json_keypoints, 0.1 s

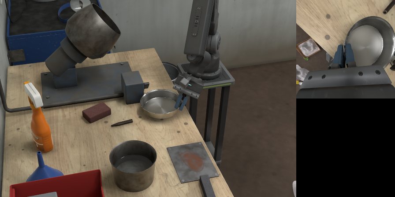R 186 238 941, 47 25 -85, 82 -49 31, 7. Camera 576 1381 1835, -19 -79 -58, -97 24 -1
{"arm": {"points": [129.4, 207.6, 1042.7, 174.8, 244.7, 937.1, 196.9, 231.4, 945.4]}}

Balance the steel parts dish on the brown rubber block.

{"arm": {"points": [131.5, 213.2, 1061.8, 180.5, 248.3, 957.5, 196.7, 238.4, 963.8]}}
